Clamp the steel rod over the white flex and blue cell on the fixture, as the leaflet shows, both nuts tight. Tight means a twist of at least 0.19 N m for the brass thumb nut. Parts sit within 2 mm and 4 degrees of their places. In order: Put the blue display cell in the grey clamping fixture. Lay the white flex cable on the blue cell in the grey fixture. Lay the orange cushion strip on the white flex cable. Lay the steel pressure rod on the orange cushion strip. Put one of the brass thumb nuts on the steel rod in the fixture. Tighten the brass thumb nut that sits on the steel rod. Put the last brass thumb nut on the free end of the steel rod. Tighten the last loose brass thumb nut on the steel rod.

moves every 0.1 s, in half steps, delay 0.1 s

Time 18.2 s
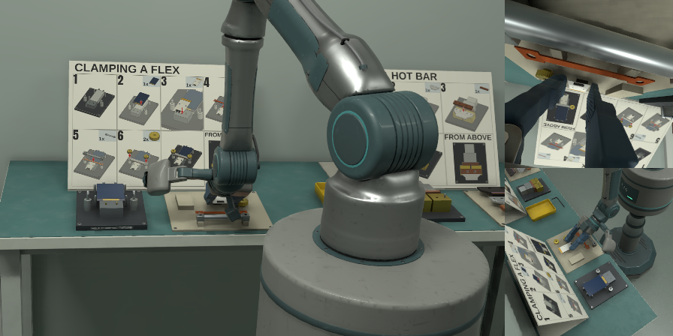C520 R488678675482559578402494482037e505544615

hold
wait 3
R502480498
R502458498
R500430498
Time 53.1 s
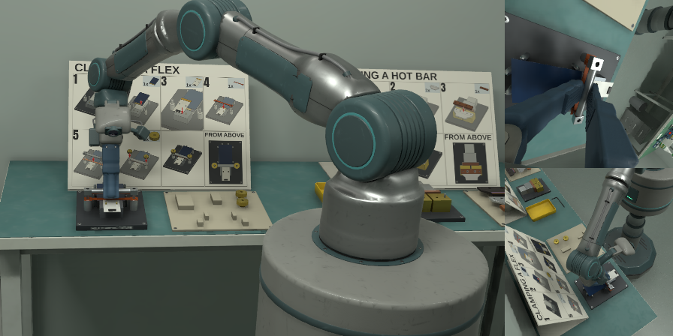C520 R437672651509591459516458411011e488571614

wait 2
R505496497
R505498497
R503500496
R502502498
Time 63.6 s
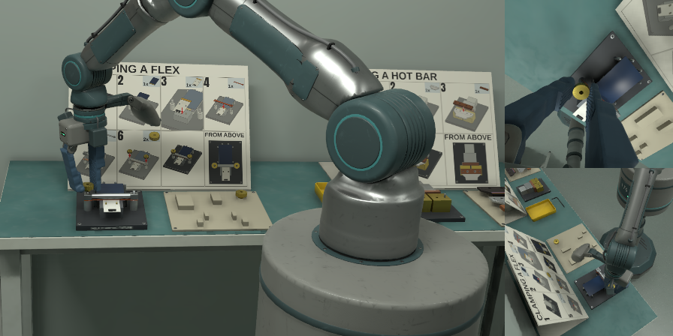C520 R426669654505600504579494561024e483549600

hold
R505500494499550502500
R507500488499598502500
R507498485499624502500
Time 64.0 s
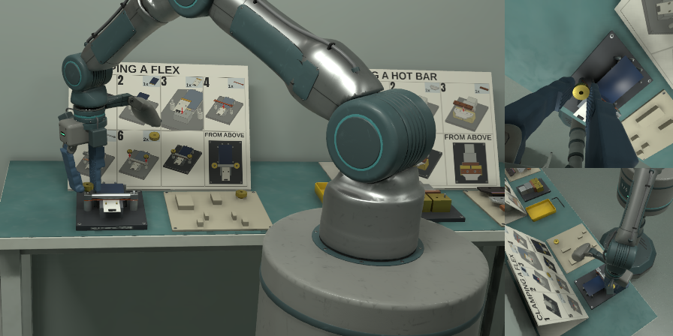C520 R426669654504600504580494560024e483550600

R506498483498626499500
R502498484498626500500
R499498486498626500500
R494496487498624501500
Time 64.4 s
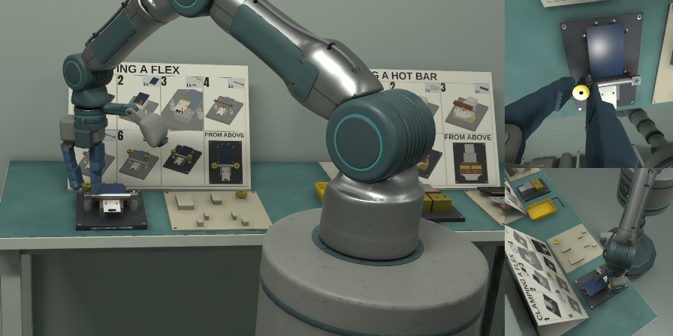C520 R427669651505600499594495467024e484549600

R492496491498624501500
R490496493499626501500
R489496495499626502500
R488496498499626502500
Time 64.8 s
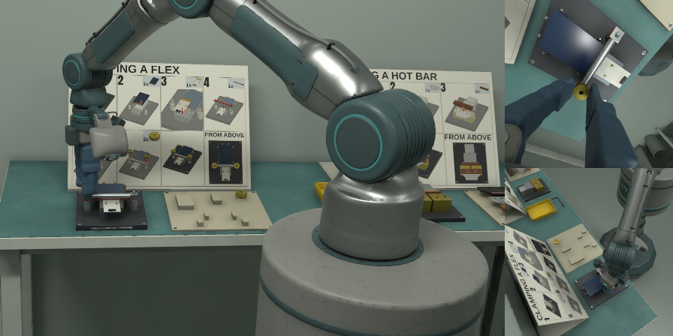C520 R425669649502600495534495406024e483550600

R490496501500624502500
R490496503500624502500
R491496505501624502500
R492498507501626502500
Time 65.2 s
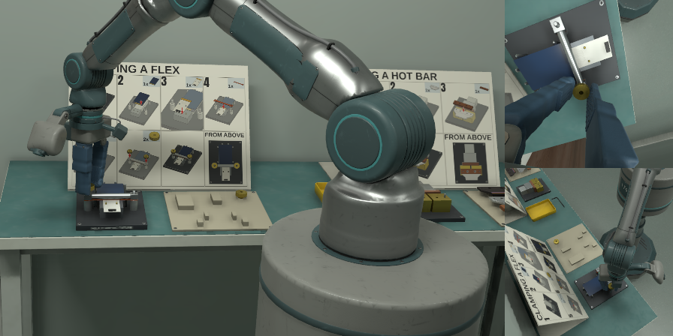C520 R423669649498600495459495409024e484550600

R495498510501626501500
R498496511500626500500
R502494511500624500500
R504494511502624500500
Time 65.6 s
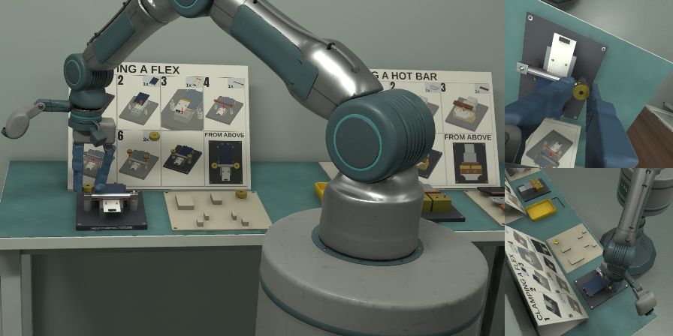C520 R421670651495600499401495485024e484550600

R507494510502626500500
R509494510502626499500
R511494508500626500500
R512494505500624500500
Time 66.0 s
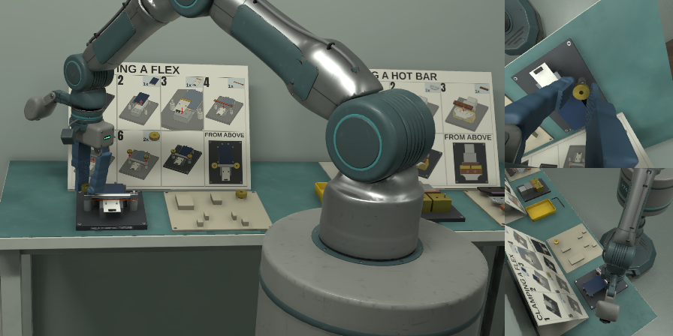C520 R422670654496600503426495567024e484549600

R513494502500626500500
R515494500501626498500
R513494496500618498500
R510494498500576500500
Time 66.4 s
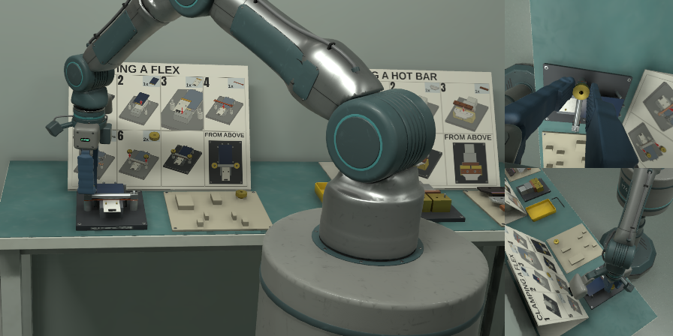C520 R424670655500600505505495600024e484549600

R503494497500530500500
hold
hold
R502496499504500498514
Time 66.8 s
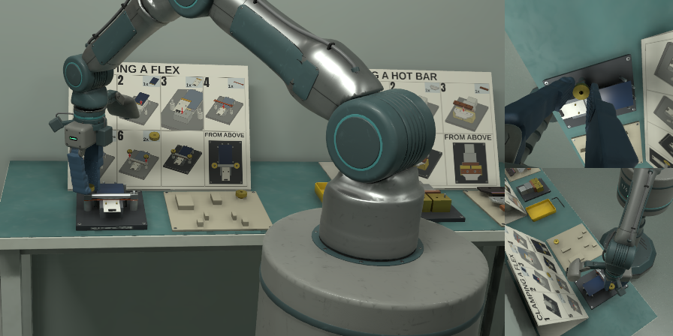C520 R425670655502600505538495592024e484550600

R501496502507492497507
R497498503506450500500
R491498504503406501500
R488496501502380499500
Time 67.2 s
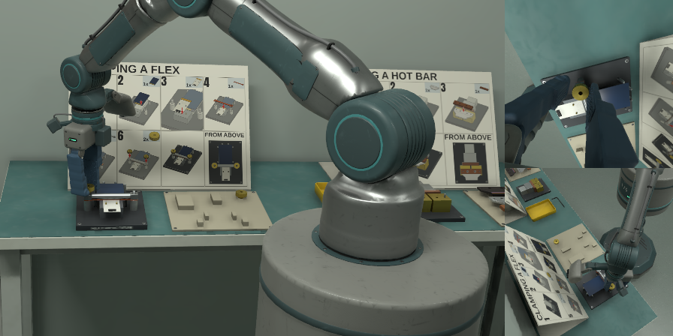C520 R425670655502600508526492596031e483549599

R486496497502374500500
R487496490500374500500
R490496487499374502500
R492496487499374502500
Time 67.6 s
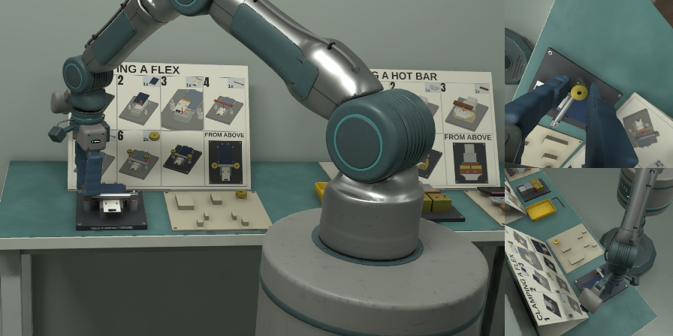C520 R422670655496600508444492582031e484549599

R493496484499374501500
R499498482500374500500
R502498480501374502500
R507496481498374500500
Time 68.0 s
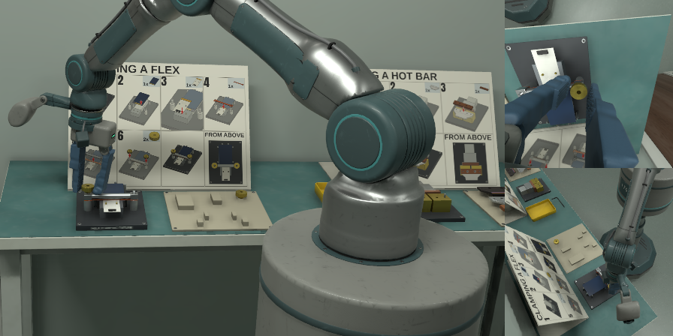C520 R420670653492600502402492520031e484549600

R508496483498376500500
R512498485500376500500
R516498487500374500500
R520496489499374499500
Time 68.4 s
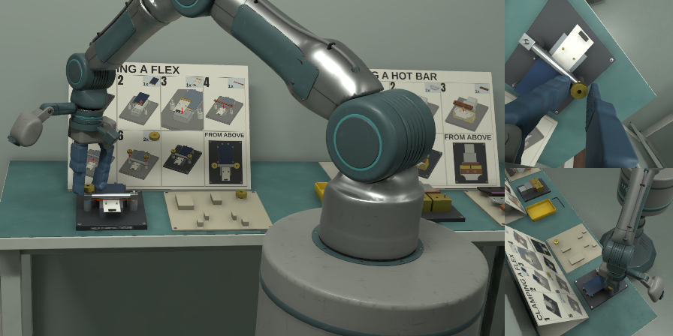C520 R421670649494600495430492429031e484549601

R519496493499374498500
R520498497499376498500
R518498500500376500500
R518498504500374500500
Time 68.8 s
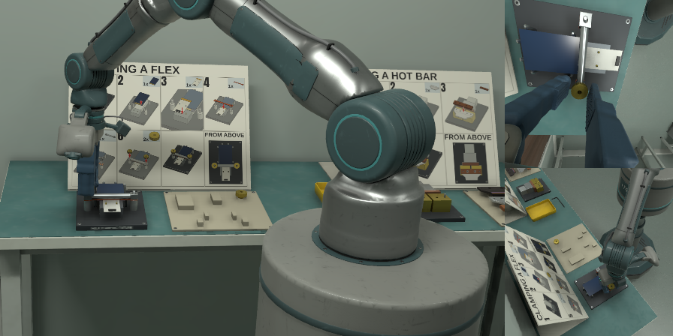C520 R425670648501600492511492401031e484551601

R518496509501374498500
R516496512501374498500
R511496514501376499500
R507498515502376499500
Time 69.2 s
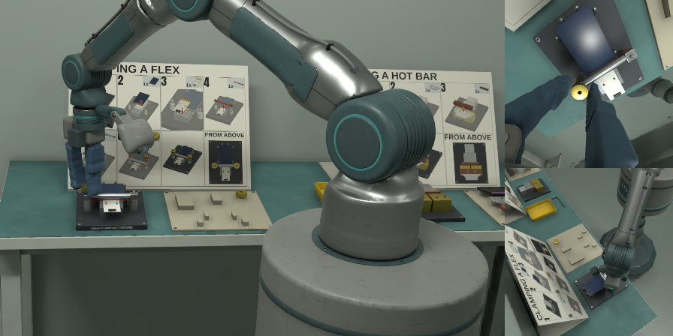C520 R427670649506600494578491437031e483551601

R503496516502374499500
R498496514502374500500
R495496512502384500500
R496498505502424501500
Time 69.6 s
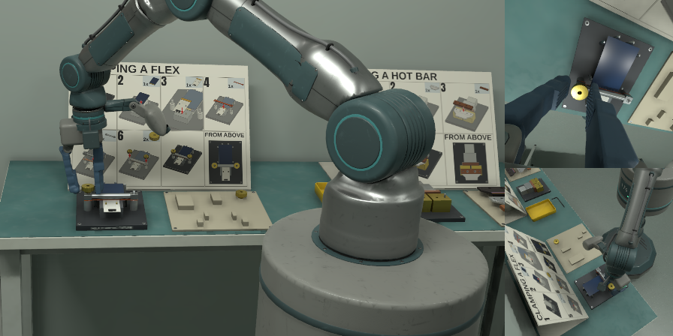C520 R428670653509600501597491521031e483551600

R499496502
hold
hold
hold
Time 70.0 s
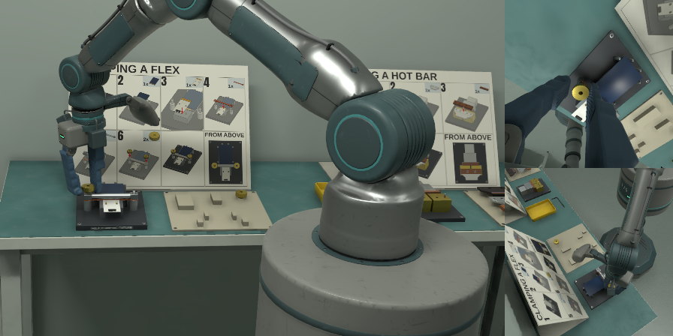C520 R427670654507600505579491561031e483550599

R502498497500500500500
R502496497500500500484
hold
hold
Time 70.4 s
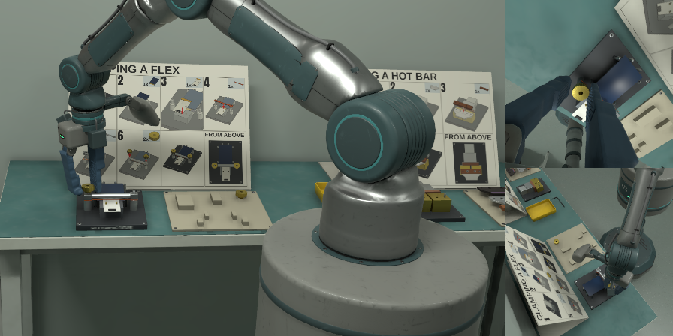C520 R427670654507600505579491561025e483550599

hold
R504496498500508500500
R505496494500548500500
R507498488500594500500
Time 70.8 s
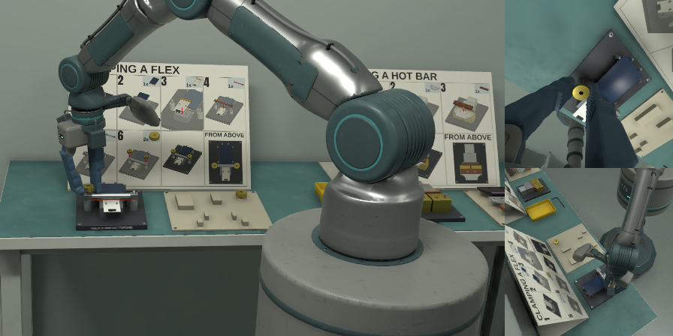C520 R427670654507600505582491557024e483550599

R505498484499620502500
R502498484499626502500
R500498484498626500500
R496498484498626500500
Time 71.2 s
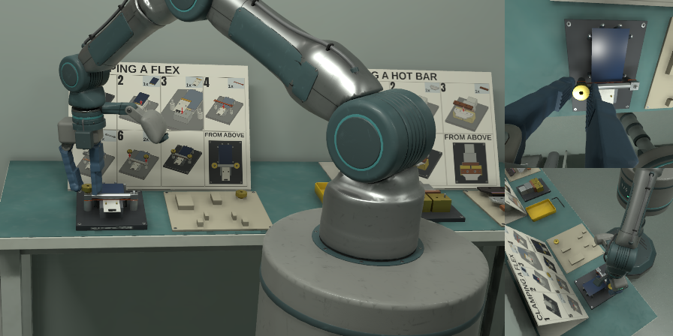C520 R427670652508600500599492489024e483551600

R493498486498624501500
R491498489498624501500
R489498491499626501500
R487498494499626502500
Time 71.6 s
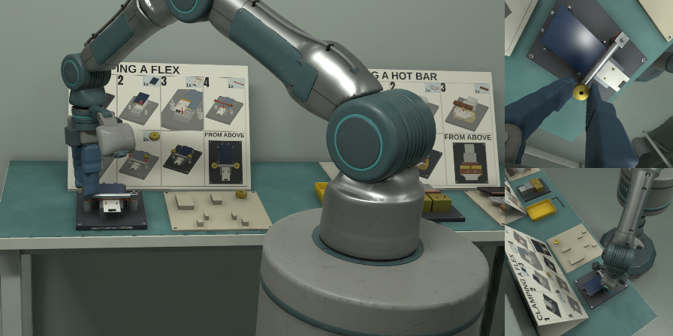C520 R426670649504600493545492411024e483552601

R486498497499626502500
R486498500500624502500
R488498503500624502500
R489498506501624502500
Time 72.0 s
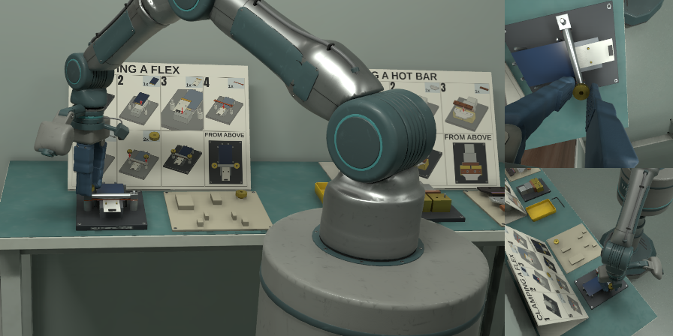C520 R423670649498600492469492405024e484551601

R492498510499626503500
R494498511500626503500
R497498512501626503500
R499498513501624503500
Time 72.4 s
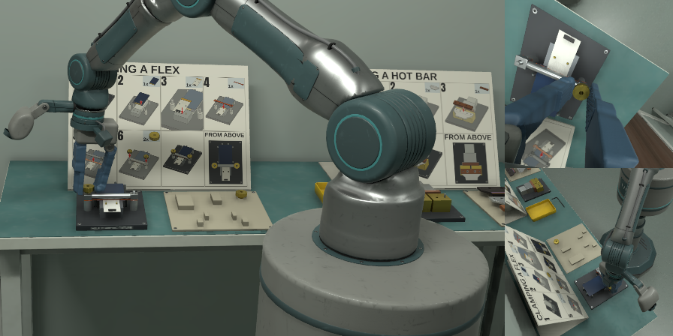C520 R421670651492600497404492475024e484550601

R502498512502624502500
R507498512502626502500
R509498510502626501500
R512498509502626499500
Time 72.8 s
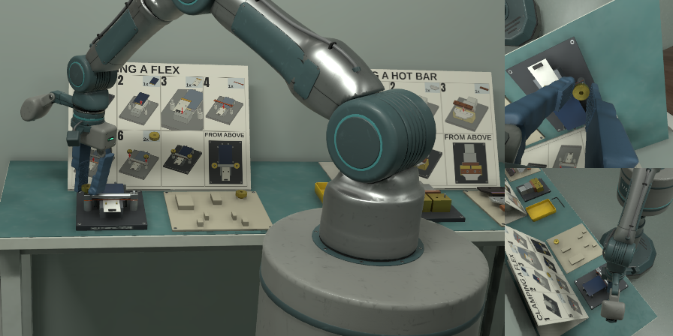C520 R421670654493600505419492559024e484548600

R514498506500624500500
R515498503502626501500
R517498501502626501500
R515498497500618498500
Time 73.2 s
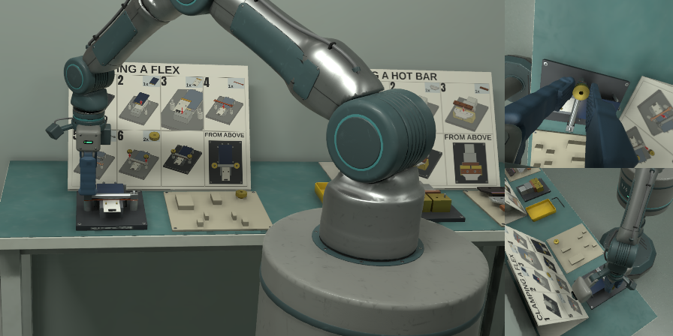C520 R424670655499600508494491599024e484548599

R510498498500576498500
hold
R502498499502504499500
hold
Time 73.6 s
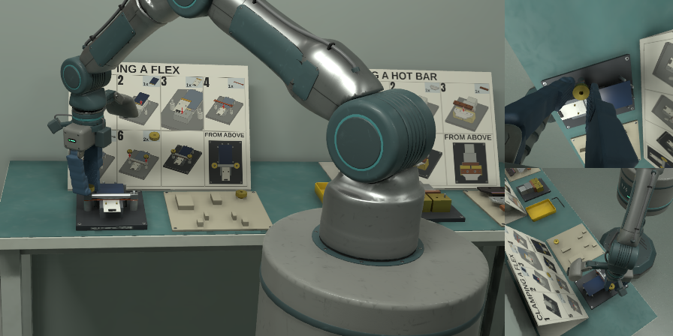C520 R425670655503600508538491592024e483549599

R502498499
hold
R502498499500500500515
R502498499500500500507
hold
R504496498
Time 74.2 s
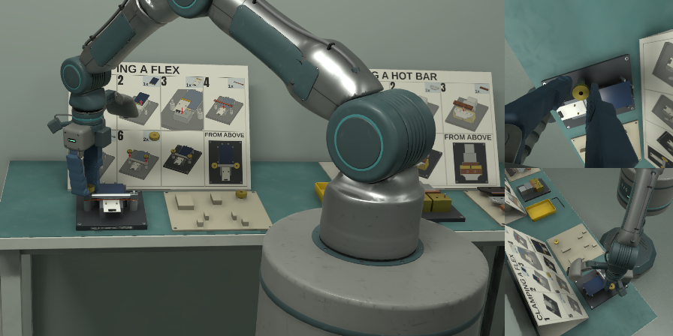C520 R425670655503600508539492592037e483550599

hold
R504496498
R500498500500472500500
R493498503500426500500
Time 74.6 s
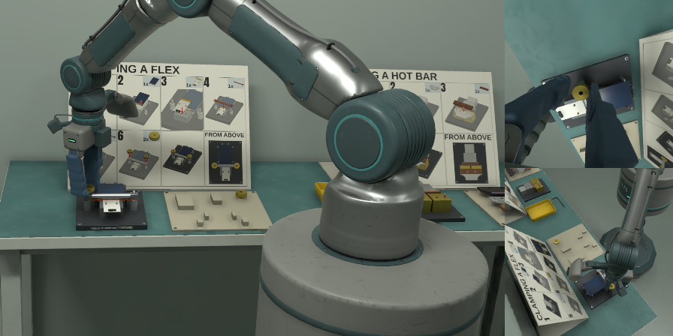C520 R425670655503600508538491592031e483549599

R489496504500390500500
R488496498500376502500
R486496493502374502500
R488496491502374501500
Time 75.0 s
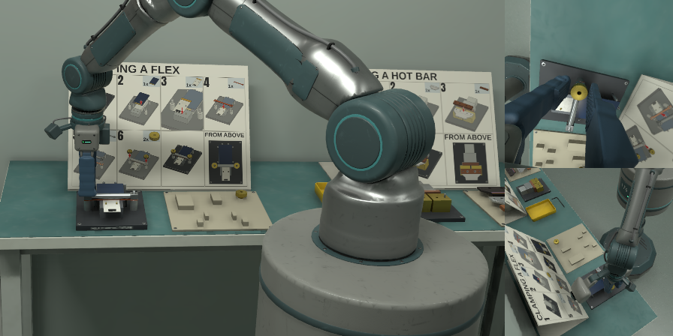C520 R423670656498600508474492596031e483549600

R489496487500374500500
R493496483499374502500
R497498482498374501500
R501496482500374500500
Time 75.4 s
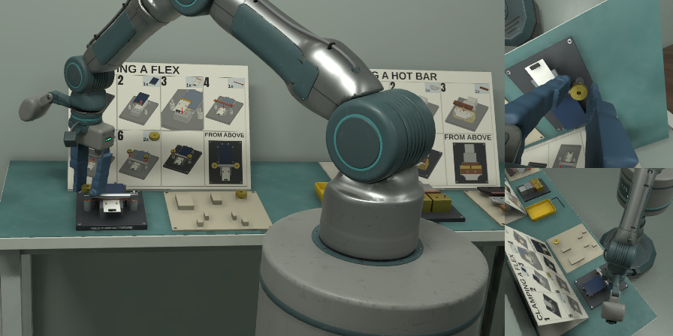C520 R420670653493600504409492540031e484549600

R504498481500374500500
R507496482498376500500
R512496485498376499500
R514496487498374499500
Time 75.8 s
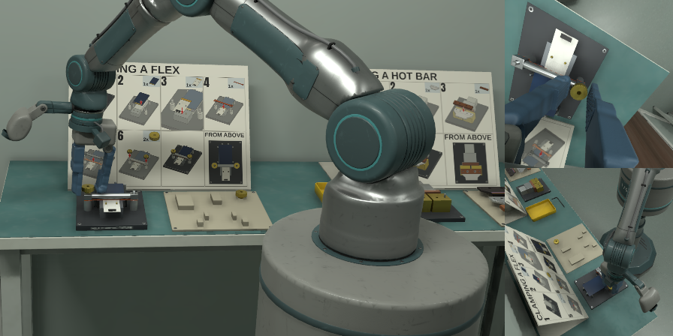C520 R420670650493600497411492455031e484549600

R517498488500374500500
R518498491500374500500
R520498495499374498500
R520498500500376498500
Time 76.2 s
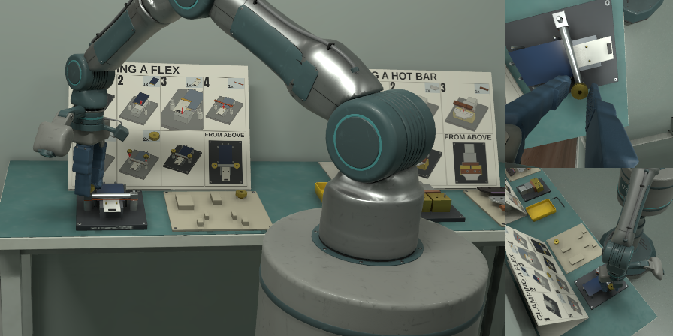C520 R423670648498600492479492403031e484550601

R520498502500376498500
R517496506500376500500
R515496510501374498500
R513496513501374498500
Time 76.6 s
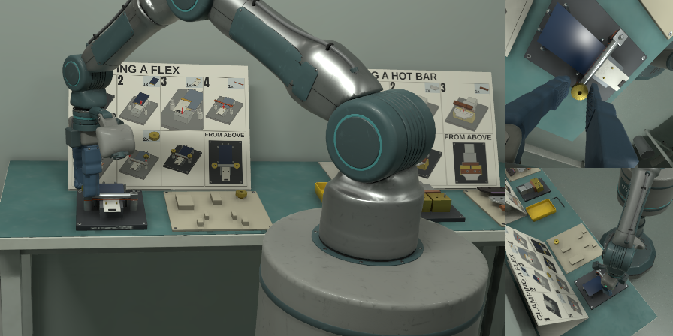C520 R427670649505600493562492422031e483551601

R508496514502374499500
R505496515502376499500
R501496514502376500500
R496496512502374500500
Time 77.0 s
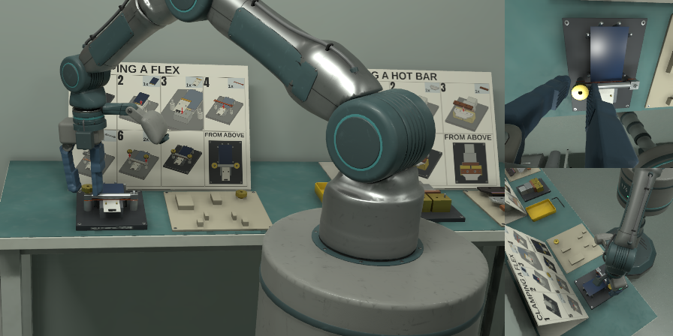C520 R428670651508600499599492488031e483551600

R496496509502400500500
R498498504500448500500
hold
hold
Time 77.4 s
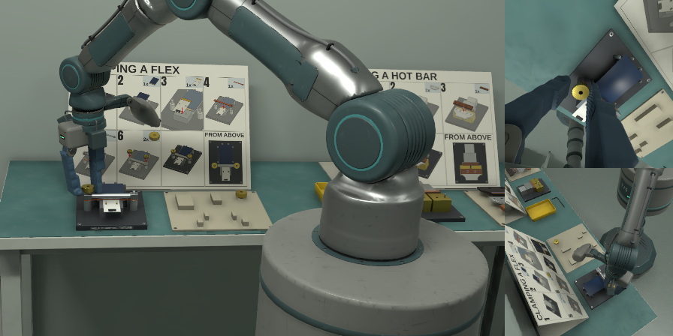C520 R427670654507600505579491561031e483550600

hold
hold
hold
R503494500
hold
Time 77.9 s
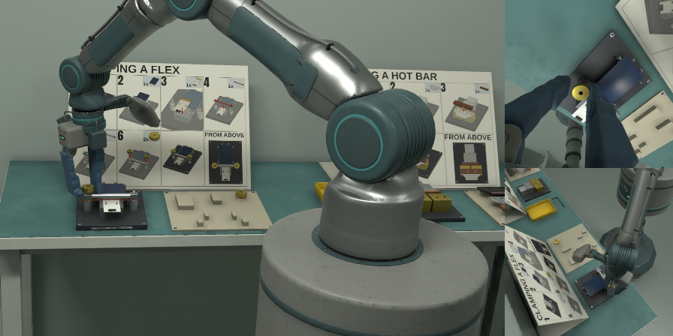C520 R427670654507600505579491561031e483551600

hold
hold
R504498498502500501484
hold
hold
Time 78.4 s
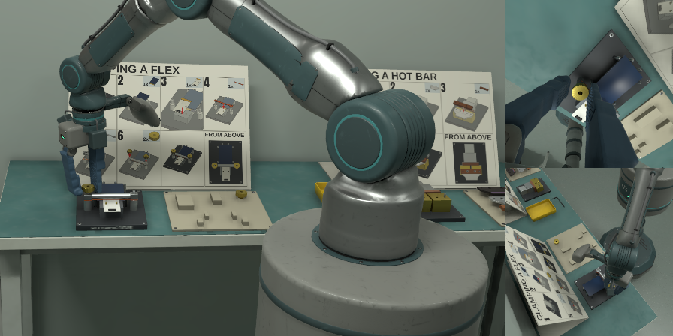C520 R427670654507600506579491561028e483550600

hold
R504496498500508500500
R506496492500550500500
R507496488500594500500
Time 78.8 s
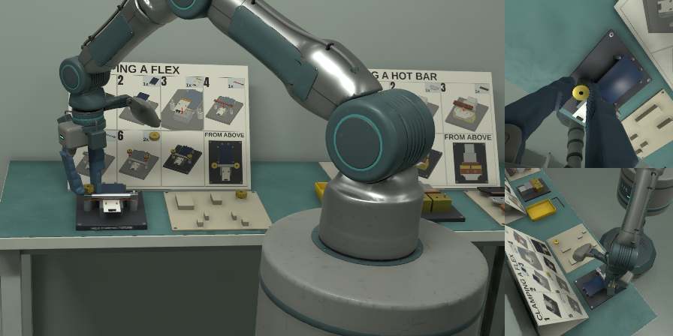C520 R427670654507600505582491557024e483550599

R506496485498620499500
R503496484498624499500
R500496484498626500500
R498496484498626500500
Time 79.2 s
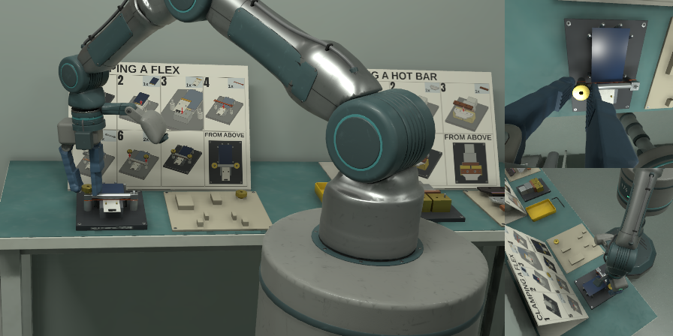C520 R428670652509600500599491489024e482551600

R495496487499626503500
R493496488498626501500
R492496491499626501500
R490496493499624502500
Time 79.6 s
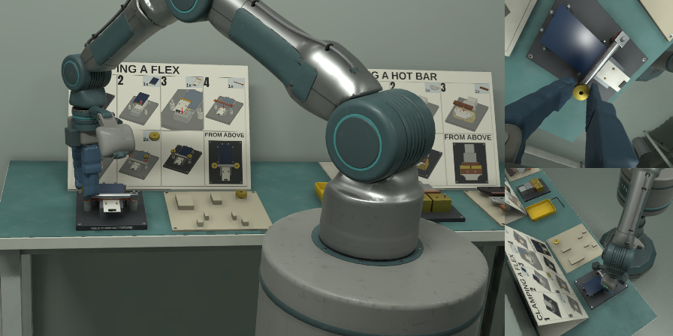C520 R426670649504600493544492411024e483552601

R488496498499624502500
R488496500500626502500
R490496503500626502500
R492496507499626503500
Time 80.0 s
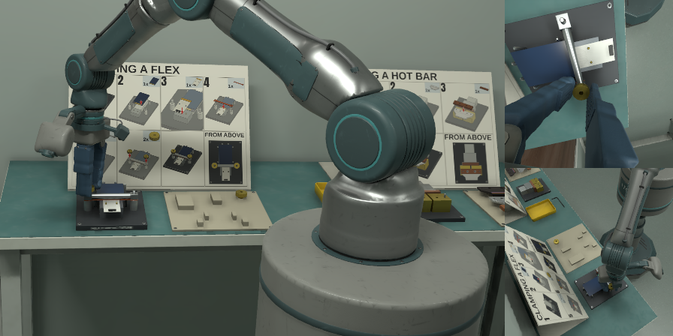C520 R423670649497600493459492409024e484551601

R493496509499624503500
R495496510500624503500
R499496512502626501500
R501496513502626501500
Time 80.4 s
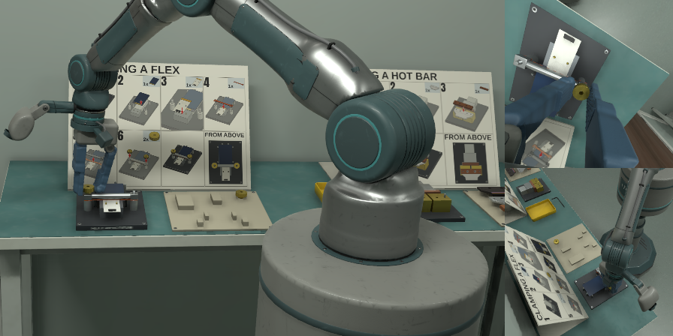C520 R421670651492600498404492474024e484549601

R504496513500626502500
R509496511500624502500
R512496511500626500500
R514496508502626499500
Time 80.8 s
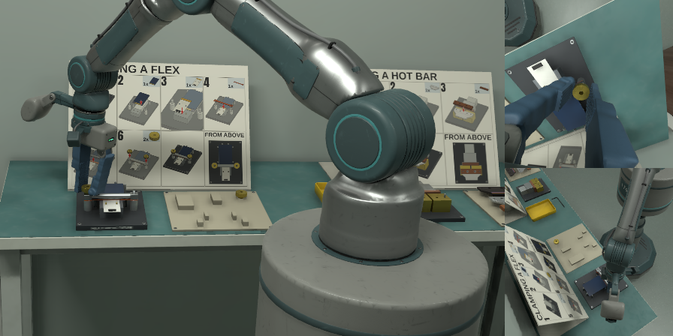C520 R421670654492600503413491549024e484548600

R515496505501626499500
R518496503501624498500
R517496501501624498500
R517496497500618500500
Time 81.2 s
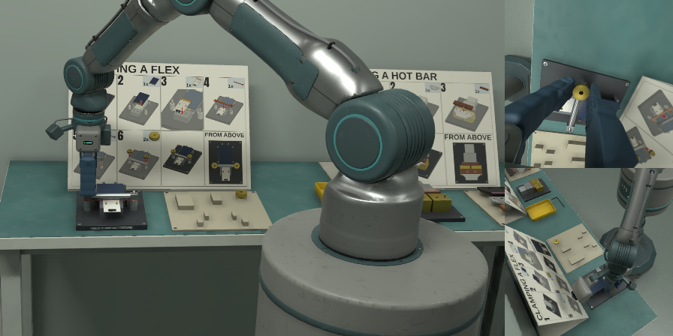C520 R424670655499600508494492599024e484548599

R512496497500576500500
R508496498502530500500
R504496499
hold
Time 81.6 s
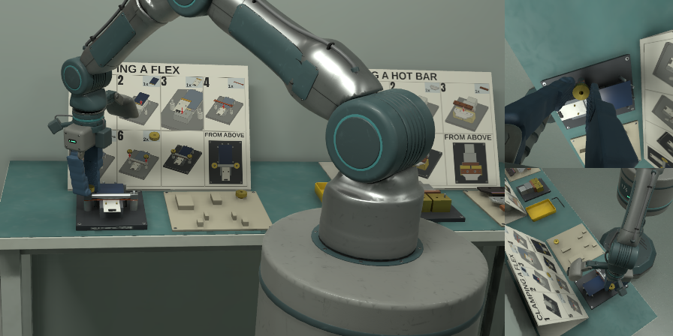C520 R425670655503600508538491592024e483549599

R504498498500500500500
hold
hold
R504498498500500500515
R504498500500500500507
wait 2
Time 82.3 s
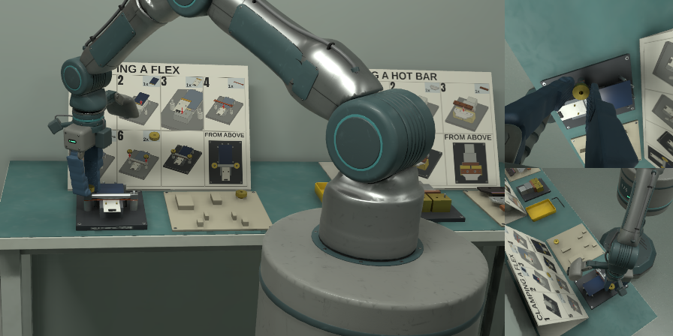C520 R426670655503600508538491592030e483549599

R501496497
hold
R497496499500472500500
R493496503500426500500
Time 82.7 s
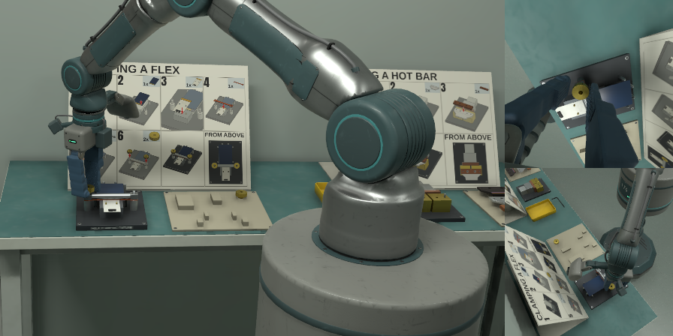C520 R426670655503600508537491592031e483549599

R489496504500390500500
R488496500500376500500
R486496493500374500500
R488496491501374502500
